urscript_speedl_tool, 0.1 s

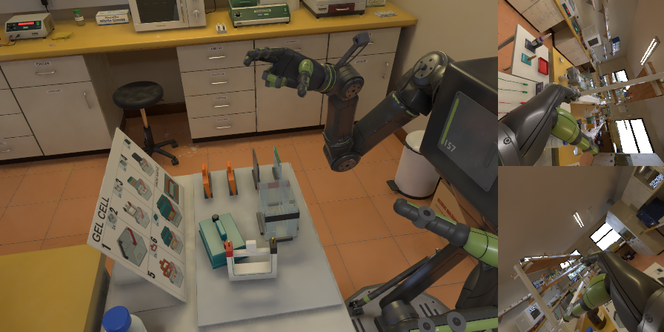R 40 277 621, -46 -11 -88, -79 -41 46, 96, tips 15 -12 123, 23 106 124, 6 106 125, -10 40 66, -21 39 60. L 136 281 198, -97 -17 18, 23 -33 92, 96, tips 15 12 123, 21 -106 124, 4 -106 125, -13 -107 122, -28 -104 102. Base. Camera 1586, -2 62 78, 100 4 0

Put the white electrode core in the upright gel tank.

speedl(in_tool([-0.090, -0.075, 0.164, 0.55, -0.38, -0.18]), a=5) # right
rq_move(0) # right
set_thumb([0.000, 0.000, 0.000]) # right
set_index([0.000, 0.000, 0.000]) # right
set_middle([0.000, 0.000, 0.000]) # right
set_ring([0.000, 0.000, 0.000]) # right
set_little([0.000, 0.000, 0.000]) # right
speedl(in_tool([0.000, 0.000, 0.000, 0.00, 0.00, 0.00]), a=5) # left
rq_move(0) # left
set_thumb([0.000, 0.000, 0.000]) # left
set_index([0.000, 0.000, 0.000]) # left
set_middle([0.000, 0.000, 0.000]) # left
set_ring([0.000, 0.000, 0.000]) # left
set_little([0.000, 0.000, 0.000]) # left
set_base([0.000, 0.000, 0.00])
